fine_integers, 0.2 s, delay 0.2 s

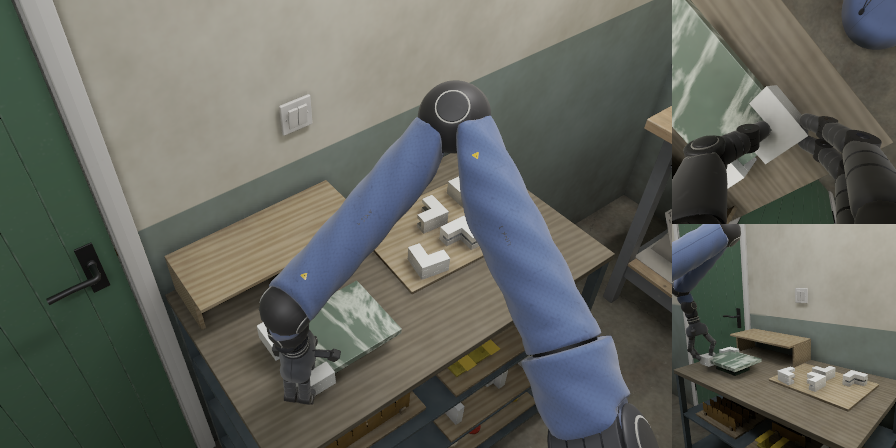R 594 -464 86, -1 -21 -98, 0 98 -21, 37, tips 0 -30 176, 15 30 178, -15 30 178. Base. Camera 339 259 1305, 16 -69 -71, -98 -19 -4
59389,-46418,8628,-39,-31123,3333,3686,0,-2956,17604,1517,2963,17806,-1517,2997,17800,0,0,0

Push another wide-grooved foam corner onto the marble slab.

59413,-46452,8593,-47,-31121,3345,5260,0,-3960,17618,1517,3970,17815,-1517,4003,17808,-1,1,2
